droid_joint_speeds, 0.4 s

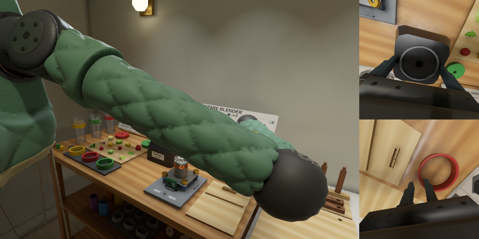R joints -23 67 14 105 -114 86 73, 530 -710 65, 0 0 -100, 90 43 0, 26. L joints 83 -5 -102 83 -97 78 -110, 659 -332 134, 0 0 -100, 32 95 0, 110. Torso joints 863. Base. Camera -314 -654 524, 93 25 -28, 27 -96 3

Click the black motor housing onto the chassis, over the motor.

[0.00, 0.00, 0.00, 0.00, 0.00, 0.00, 0.00, 0.76, 0.01, 0.00, 0.00, 0.01, 0.00, 0.00, 0.01, 0.20, 0.000, 0.000, 0.000, 0.000]
